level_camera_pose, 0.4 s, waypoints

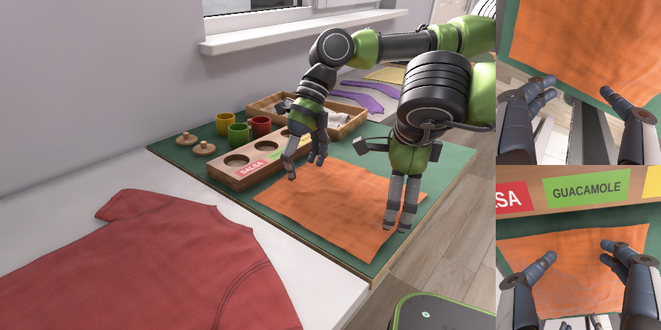R 112 349 600, 3 100 2, 71 -3 70, 65, tips 0 -42 145, 12 40 147, -12 40 147. L 244 348 442, -1 100 -2, 35 3 94, 64, tips 0 41 146, 12 -40 147, -12 -40 147. Base. Camera 1173, -1 50 87, 100 3 0
R528587400503600502571497570065t500500500i500500500m500500500 L561587360499600498535503594064t500500500i500500500m500500500 B500500500

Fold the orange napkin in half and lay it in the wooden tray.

R528592400502600502571497570065 L561592360499600498535503594065
